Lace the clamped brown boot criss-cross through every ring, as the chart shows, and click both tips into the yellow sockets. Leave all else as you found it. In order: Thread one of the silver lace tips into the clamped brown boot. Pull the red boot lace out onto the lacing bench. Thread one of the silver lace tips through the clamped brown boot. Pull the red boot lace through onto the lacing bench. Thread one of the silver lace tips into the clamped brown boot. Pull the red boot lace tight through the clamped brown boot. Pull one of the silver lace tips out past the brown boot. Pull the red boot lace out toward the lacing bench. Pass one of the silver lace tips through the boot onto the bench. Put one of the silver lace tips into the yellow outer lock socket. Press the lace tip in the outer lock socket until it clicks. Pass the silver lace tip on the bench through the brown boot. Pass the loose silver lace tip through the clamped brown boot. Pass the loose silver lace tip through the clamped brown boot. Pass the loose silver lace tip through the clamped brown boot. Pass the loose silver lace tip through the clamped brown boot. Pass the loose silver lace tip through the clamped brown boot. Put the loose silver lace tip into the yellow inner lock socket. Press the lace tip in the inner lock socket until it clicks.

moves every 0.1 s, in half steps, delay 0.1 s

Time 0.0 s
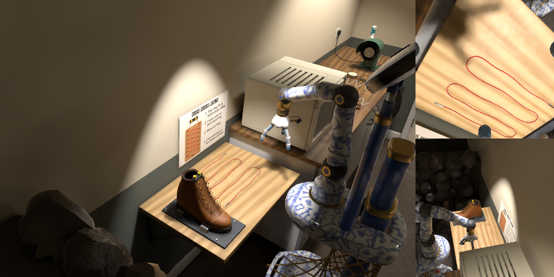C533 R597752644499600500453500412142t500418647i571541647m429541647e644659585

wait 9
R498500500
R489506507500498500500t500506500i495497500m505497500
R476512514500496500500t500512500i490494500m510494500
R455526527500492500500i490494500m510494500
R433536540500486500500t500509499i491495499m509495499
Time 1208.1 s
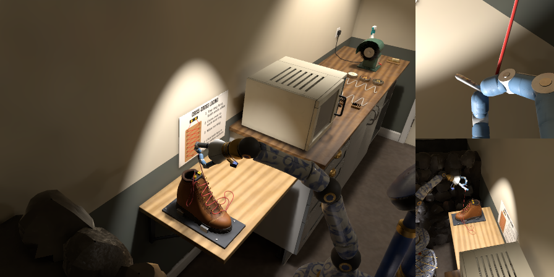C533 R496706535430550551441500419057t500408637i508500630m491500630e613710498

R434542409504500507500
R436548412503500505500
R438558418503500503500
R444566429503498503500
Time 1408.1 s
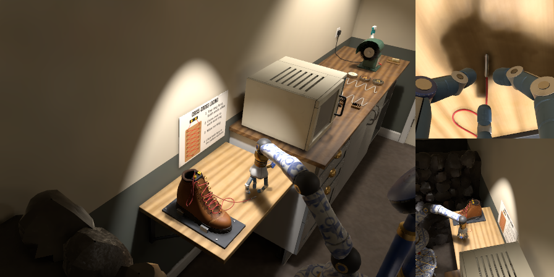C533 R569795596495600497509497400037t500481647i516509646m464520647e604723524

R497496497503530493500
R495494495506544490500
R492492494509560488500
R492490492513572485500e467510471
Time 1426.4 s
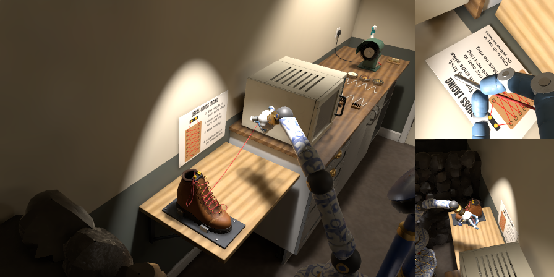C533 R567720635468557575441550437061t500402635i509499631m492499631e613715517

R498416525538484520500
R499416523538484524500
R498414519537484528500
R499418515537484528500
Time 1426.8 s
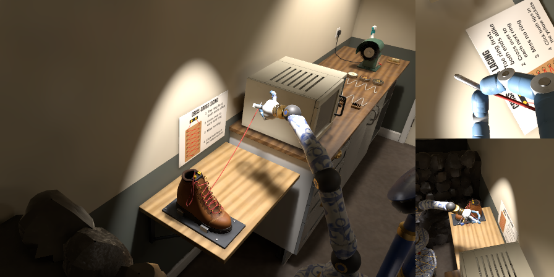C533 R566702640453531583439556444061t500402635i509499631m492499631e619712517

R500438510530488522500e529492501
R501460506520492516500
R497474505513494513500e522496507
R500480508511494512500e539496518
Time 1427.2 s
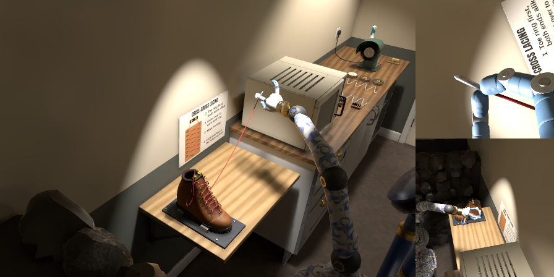C533 R565690642444508582435557450061t500402635i509499631m492499631e625711518

R499476506512494509500e553498525
R499474504512496509500e556502528
R499468502515494513500e557508534
R497464503518494514500e559514542
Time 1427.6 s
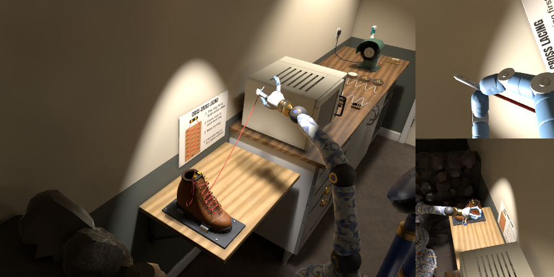C533 R565685643442497581432557453061t500402635i509499631m492499631e635710522

R497458507518492516500e556520548
R497454505520492516500
R496452507523492517500
R494438508530492524500
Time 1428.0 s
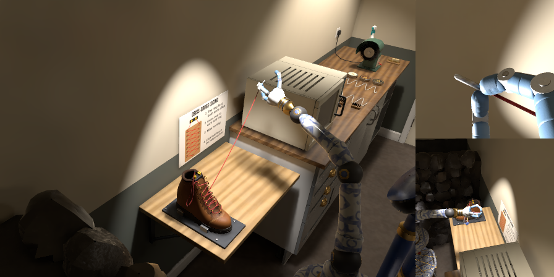C533 R565676644440480577428556458061t500402635i509499631m492499631e645714531

R494432510533490527500
R498444511528492522500
R500466508518496514500
R497486503508498508500
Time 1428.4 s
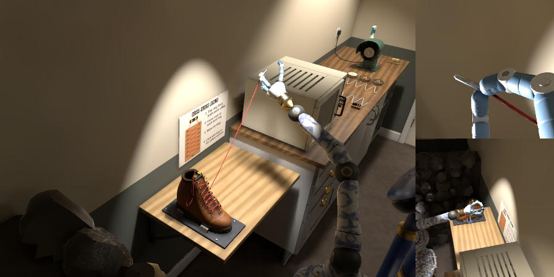C533 R565663646441457568422552465061t500402635i509499631m492499631e650725546

hold
hold
hold
hold
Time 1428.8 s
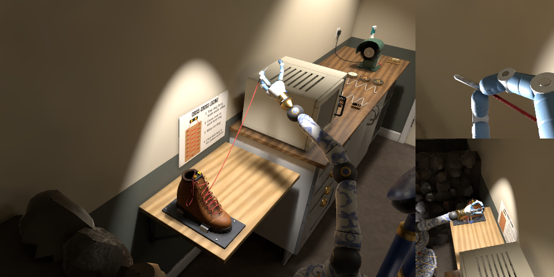C533 R565662646442454567421550466061t500402635i509499631m492499631e649728549

R496500499
R495502497
hold
hold
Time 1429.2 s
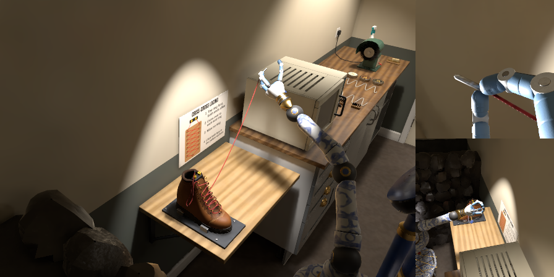C533 R564662646442454567421550466061t500402635i509499631m492499631e649728549

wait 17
R500498500
hold
hold
hold
R500498500
hold
R500498500
R500496500
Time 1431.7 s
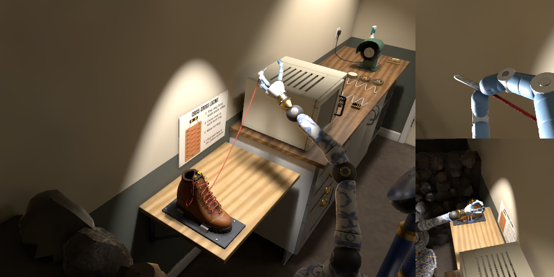C533 R564662646442454567421550466061t500402635i509499631m492499631e649728549

hold
Re504496501
R500498500
R500496500
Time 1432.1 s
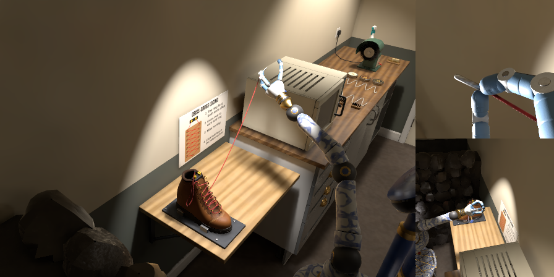C533 R564661646442454567421550466061t500402635i509499631m492499631e648727549

R500496500
R500496500e502496501
R500496500e505494503
R500496500e502494501
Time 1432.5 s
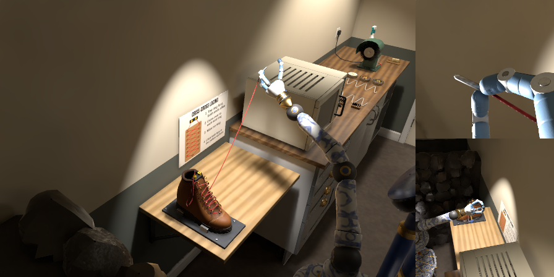C533 R564661646442454567421550466061t500402635i509499631m492499631e648727549

R500496500e500496500
R500494500e500496500
R500494500e500496500
R500494500e500496500
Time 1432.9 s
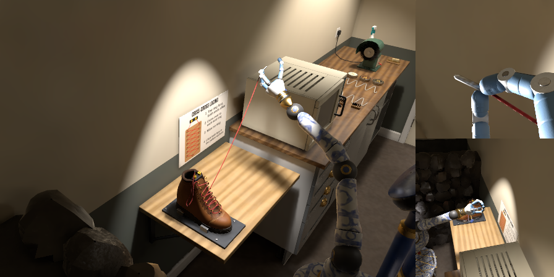C533 R564660646442454567421550466061t500402635i509499631m492499631e649726549

R500494498e500496500
R500494498e500496500
R500494500e500496500
R500494500e500494502
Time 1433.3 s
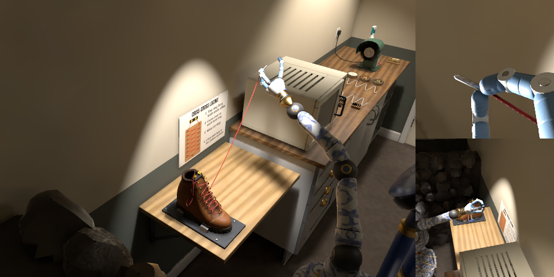C533 R564659646442454567421550466061t500402635i509499631m492499631e649725549

R500494500e502494501
R500494500e500494500
R500494500e500494500
R500492500e500494500
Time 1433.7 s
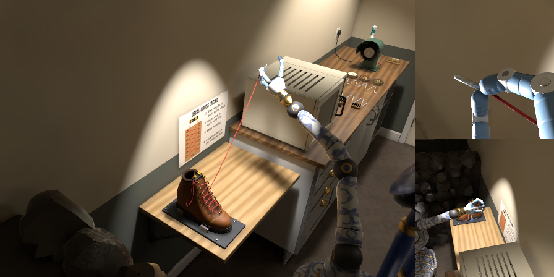C533 R564657646442454567421550466061t500402635i509499631m492499631e649723549

R500492500e500494500
R500492500e500494500
R500492500e500494500
R500492500e502492500
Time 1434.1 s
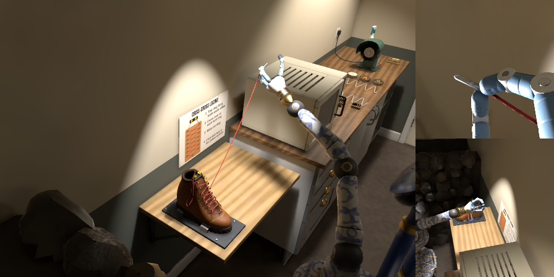C533 R564656646442454567421550466061t500402635i509499631m492499631e649722549

R500492500e502492500
R500492500e502494500
R500492500e500494500
R500492500e500494500
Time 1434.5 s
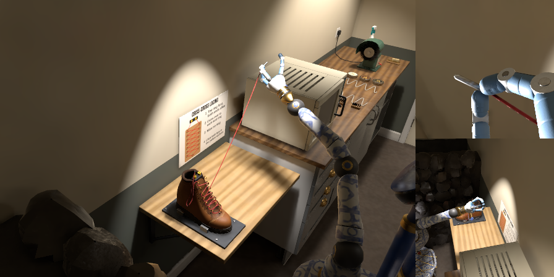C533 R564654646442454567421550466061t500402635i509499631m492499631e649720549

R500492498e500492500
R500490498e500492500
R500490500e500492500
R500490500e500492502
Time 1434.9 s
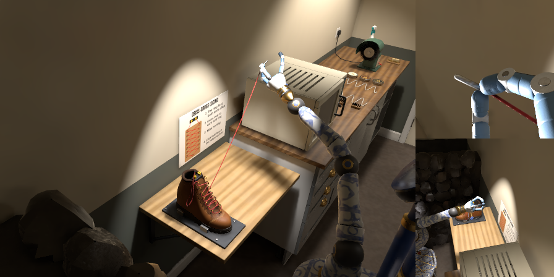C533 R564653646442454567421550466061t500402635i509499631m492499631e649719549

R500492500e502492501
R500490500e502492500
R500490500e500492500
R500490500e500492500
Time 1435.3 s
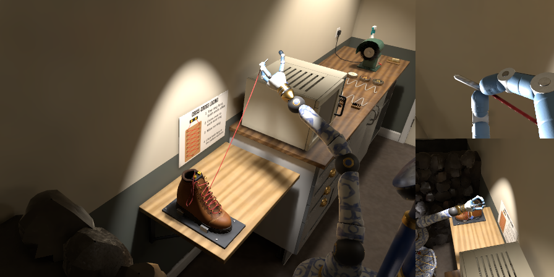C533 R564651646442454567421550466061t500402635i509499631m492499631e649717549

R500490500e500492500
R500490500e500490500
R500490500e502490500
R502490500e502490500
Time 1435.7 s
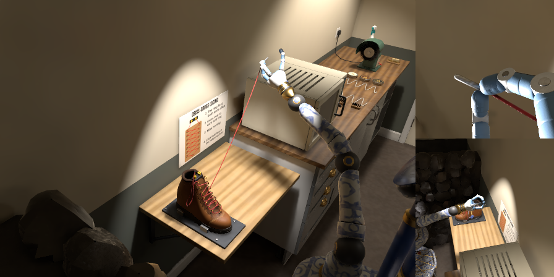C533 R564649646442454567421550466061t500402635i509499631m492499631e649715549

R500490500e500492500
R500490500e500490500
R500488500e500490500
R500488500e500490500
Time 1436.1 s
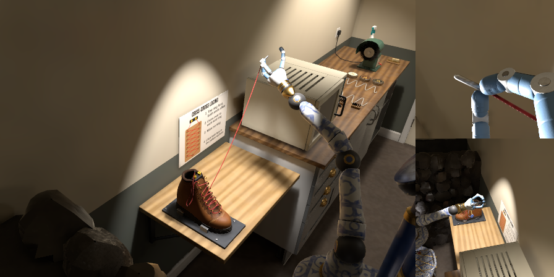C533 R564647646442454567421550466061t500402635i509499631m492499631e649713549

R500488498e500490500
R500490500e502490500
R500488500e500490502
R500490500e500490502
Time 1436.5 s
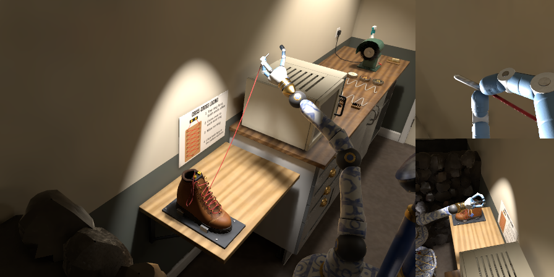C533 R564644646442454567421550466061t500402635i509499631m492499631e649711549

R500488498e500490500
R500488500e500490500
R500488500e500488500
R500490500e500490502
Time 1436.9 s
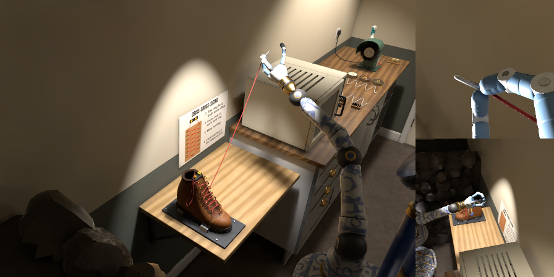C533 R564642646442454567421550466061t500402635i509499631m492499631e649708549

R500488500e500490500
R500488500e500488500
R500488500e500488500
R502488500e500490500
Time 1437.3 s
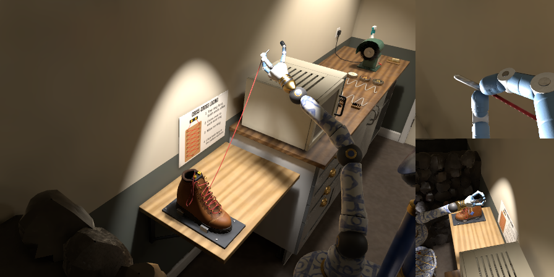C533 R564640646442454567421550466061t500402635i509499631m492499631e649706549

R500488500e500490500
R500488500e500488500
R500488500e500488500
R500488500e500488500
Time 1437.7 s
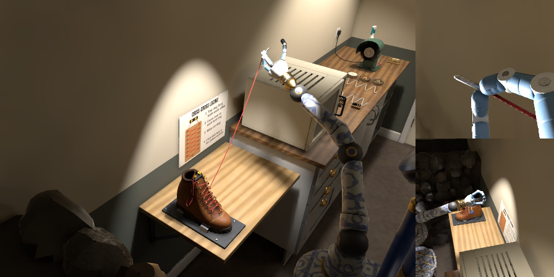C533 R564638646442454567421550466061t500402635i509499631m492499631e649704549

R500488500e500488500
R500488498e500488500
R500488500e500488500
R500486500e500488502
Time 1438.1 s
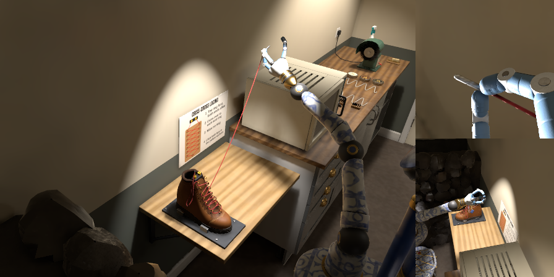C533 R564635646442454567421550466061t500402635i509499631m492499631e649701549

R500488500e500488502
R500488500e500490500
R500488500e500490500
R500486498e500488500
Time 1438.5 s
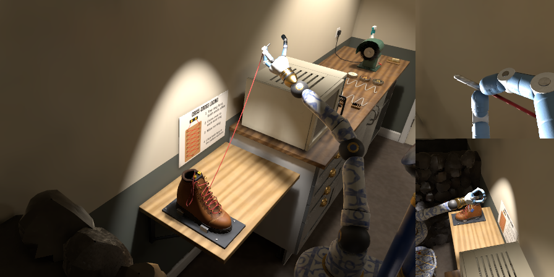C533 R564633646442454567421550466061t500402635i509499631m492499631e649699549

R500488500e502488500
R500488500e500488500
R500488500e500490500
R500488500e500490500
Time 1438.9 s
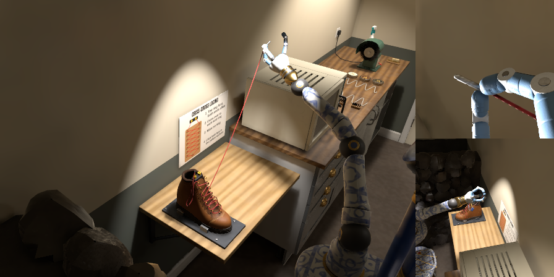C533 R564630646442454567421550466061t500402635i509499631m492499631e649696549

R500486500e500488500
R500488500e500488500
R500488500e502488500
R500488500e502490500
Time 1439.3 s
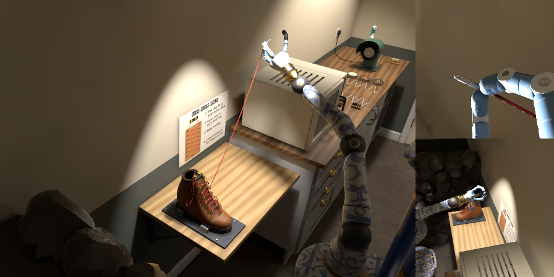C533 R564628646442454567421550466061t500402635i509499631m492499631e649694549

R500488500e500488500
R500488500e500490500
R500486498e500488500
R500488500e500490500
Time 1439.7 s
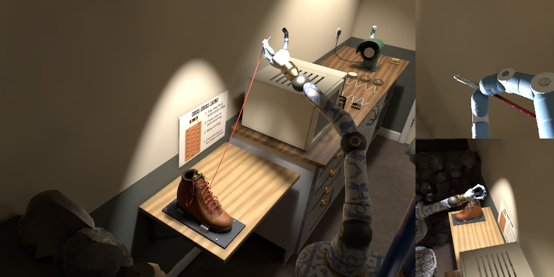C533 R564625646442454567421550466061t500402635i509499631m492499631e649691549

R500488500e500490500
R500488500e500490500
R500488498e502488500
R502488500e502490500
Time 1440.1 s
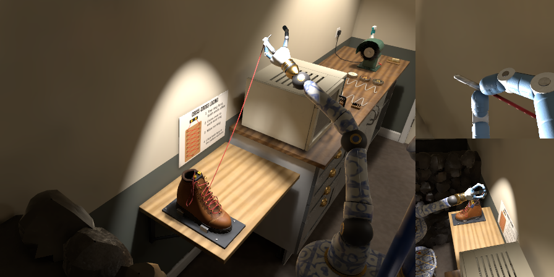C533 R564623646442454567421550466061t500402635i509499631m492499631e649689549

R500488500e500490500
R500488500e500490500
R500488500e500490500
R500488500e502490501
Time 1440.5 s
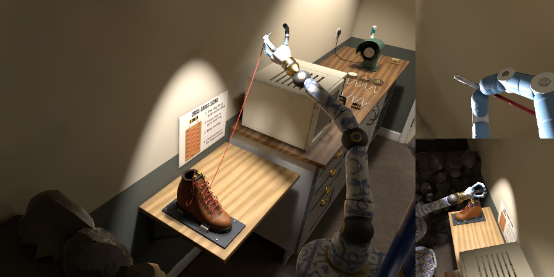C533 R564620646442454567421550466061t500402635i509499631m492499631e649687549

R500490500e500490502
R500490500e502490500
R500490500e500490500
R500488498e500490500
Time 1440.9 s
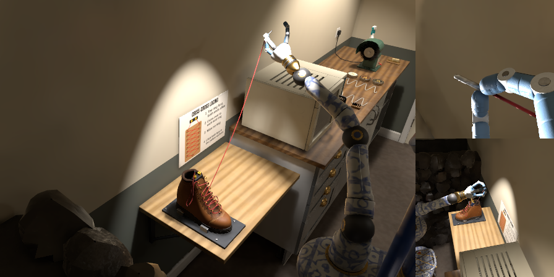C533 R564618646442454567421550466061t500402635i509499631m492499631e649684549

R500488500e500490500
R500488500e500490500
R500490500e500490500
R500490500e500492500
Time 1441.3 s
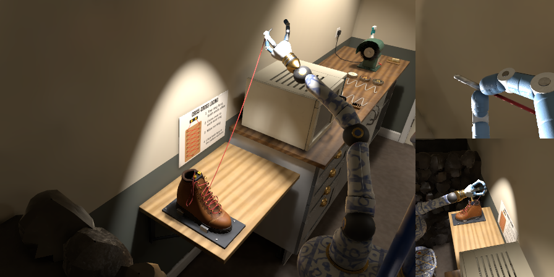C533 R564616646442454567421550466061t500402635i509499631m492499631e649682549

R500490500e500490500
R500490500e500490500
R500490500e502490500
R500490500e500492500
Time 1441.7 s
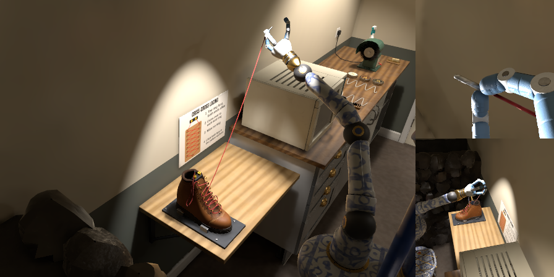C533 R564614646442454567421550466061t500402635i509499631m492499631e649680549

R500490500e500492500
R500490500e500492500
R500490498e502490500
R500490498e502492500
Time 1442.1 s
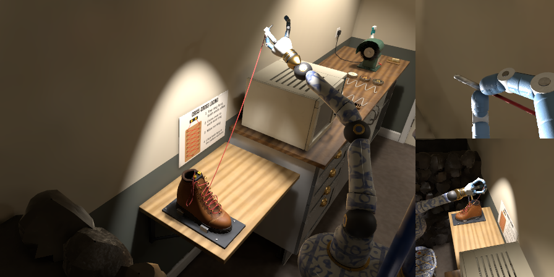C533 R564612646442454567421550466061t500402635i509499631m492499631e649678549

R500490500e500492500
R500490500e500492500
R500492500e500492500
R502492500e500492500
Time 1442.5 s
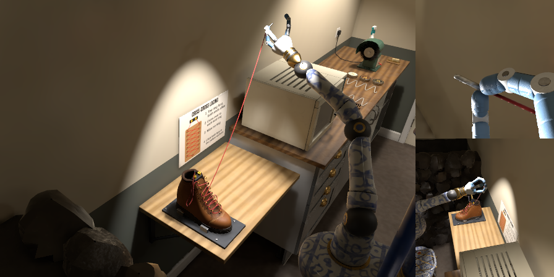C533 R564610646442454567421550466061t500402635i509499631m492499631e649676549

R500492500e500494500
R500490500e500492502
R500492500e500492502
R500492500e500494500
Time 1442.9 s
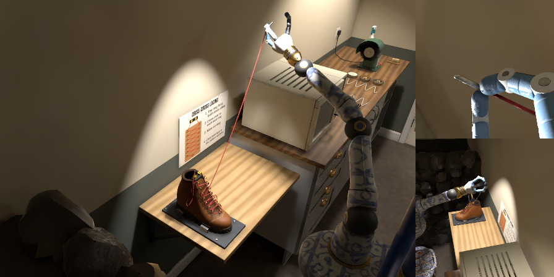C533 R564609646442454567421550466061t500402635i509499631m492499631e649675549

R500492500e500494500
R500492498e500492500
R500492500e502494500
R500492500e500494500
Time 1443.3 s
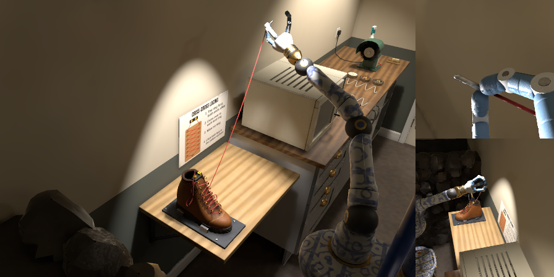C533 R564607646442454567421550466061t500402635i509499631m492499631e649673549

R500494500e500494500
R500494500e500494500
R500492500e500494500
R500494500e500494500
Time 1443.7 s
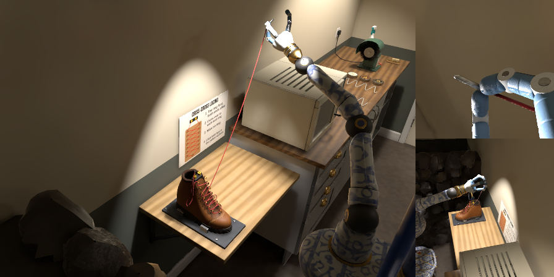C533 R564606646442454567421550466061t500402635i509499631m492499631e649672549

R500494500e500496500
R500494500e500496500
R500494498e500494500
R500494500e502496500
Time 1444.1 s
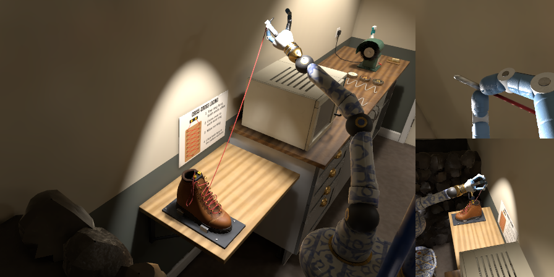C533 R564605646442454567421550466061t500402635i509499631m492499631e649671549

R502494500e500496500
R500494500e500496500
Re500496500
R500496498
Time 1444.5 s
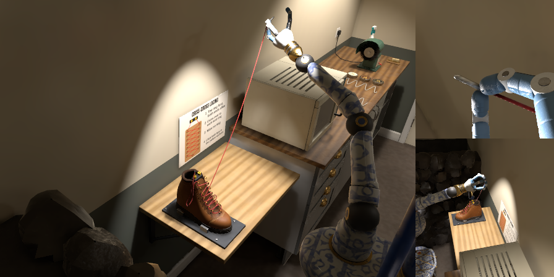C533 R564604646442454567421550466061t500402635i509499631m492499631e649670549

R500496500
R500494500
Re502496501
R500496500
